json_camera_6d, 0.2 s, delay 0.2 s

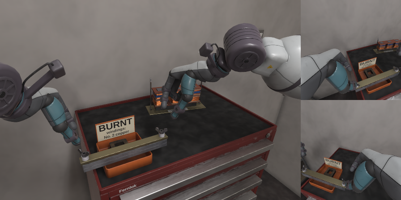R 57 23 613, -39 88 28, -43 -44 79, 22, tips 22 29 153, 23 87 155, 8 54 93. L -191 76 510, 36 73 59, 43 43 -79, 23, tips 22 -27 153, 22 -87 154, 9 -54 93. Camera 455, 0 -89 -45
{"right": {"position": [0.057, 0.023, 0.613], "rotation": [-0.817, -0.189, -0.545, -0.428, -0.435, 0.792], "gripper": 0.022, "thumb": [0.022, 0.029, 0.153], "index": [0.023, 0.087, 0.155], "middle": [0.008, 0.054, 0.093]}, "left": {"position": [-0.191, 0.076, 0.510], "rotation": [0.831, -0.535, 0.153, 0.426, 0.434, -0.794], "gripper": 0.023, "thumb": [0.022, -0.027, 0.153], "index": [0.022, -0.087, 0.154], "middle": [0.009, -0.054, 0.093]}}

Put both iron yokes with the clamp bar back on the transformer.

{"right": {"position": [0.056, 0.054, 0.623], "rotation": [-0.812, -0.198, -0.550, -0.432, -0.429, 0.793], "gripper": 0.023, "thumb": [0.021, 0.028, 0.154], "index": [0.022, 0.088, 0.155], "middle": [0.008, 0.054, 0.093]}, "left": {"position": [-0.193, 0.110, 0.516], "rotation": [0.821, -0.551, 0.148, 0.430, 0.428, -0.795], "gripper": 0.023, "thumb": [0.022, -0.027, 0.153], "index": [0.022, -0.088, 0.154], "middle": [0.009, -0.055, 0.094]}}
